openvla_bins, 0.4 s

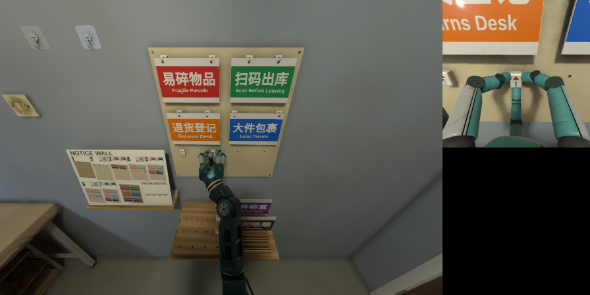R -35 31 644, 0 -57 82, 87 41 28, 21, tips 0 -19 151, 16 9 151, -16 9 152. Base. Head 86 33. Camera 734, 0 -84 -54

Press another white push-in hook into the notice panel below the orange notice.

128 123 135 128 128 128 10 129 128 128 128 127 129 128 128 128 128 128 128 128 128
